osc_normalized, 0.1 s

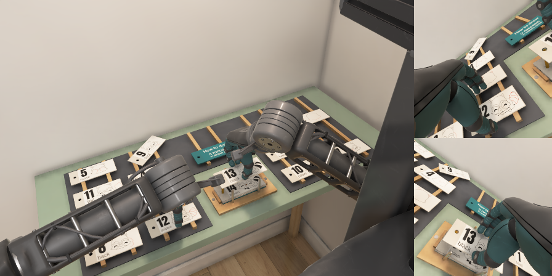R 515 -25 900, 4 1 -100, 99 12 4, 34, tips 15 21 124, 23 70 125, 7 72 125, -10 41 58. L 474 153 872, 2 1 -100, -99 -14 -2, 62, tips 15 -8 125, 24 -85 126, 7 -85 126, -10 -40 66. Base. Camera -22 193 1469, 75 -20 -63, -31 -95 -6

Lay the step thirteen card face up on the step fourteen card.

[0.001, 0.000, -0.006, 0.000, 0.000, 0.000, 0.58, 0.000, 0.000, 0.000, 0.000, 0.000, 0.000, 0.000, 0.000, 0.000, 0.000, 0.000, 0.000, 0.000, 0.000, 0.000, 0.000, 0.000, 0.000, -0.30, 0.000, 0.000, 0.000, 0.000, 0.000, 0.000, 0.000, 0.000, 0.000, 0.000, 0.000, 0.000, 0.000, 0.000, 0.000]
